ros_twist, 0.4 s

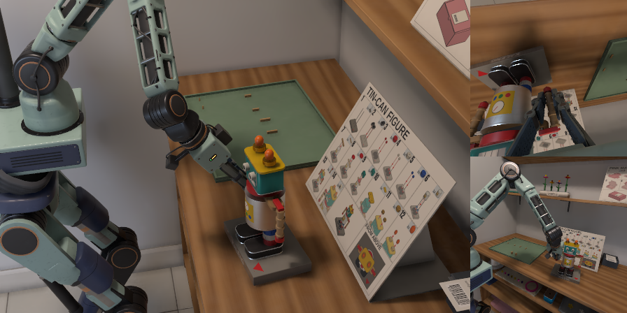R 454 -304 120, 60 9 -80, -15 99 0, 18. Base. Camera 222 -1551 1012, 13 83 -54, 98 -18 -4

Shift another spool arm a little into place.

twist: {linear: {x: 0.000, y: -0.005, z: -0.002}, angular: {x: 0.07, y: -0.02, z: -0.07}}
gripper: {position: 0.000}
cmd_vel: {linear: {x: 0.000, y: 0.000}, angular: {z: 0.000}}
